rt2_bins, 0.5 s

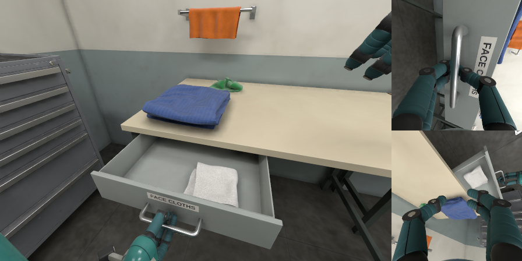R 466 -123 1043, 38 20 -90, -82 52 -23, 39, tips 0 -29 145, 12 28 147, -12 28 147. L 381 152 687, 95 1 -31, 31 2 95, 0, tips 0 3 144, 12 -4 146, -12 -4 146. Base. Head 17 32. Camera 194 26 1065, 81 25 -52, 29 -96 0

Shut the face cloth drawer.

0 128 128 128 128 128 128 176 128 128 128 128 128 128 128 128 128 165 128 128 128 128 128 255 128 117 119 128 138 122 128 137 122 128 128 128 128 128
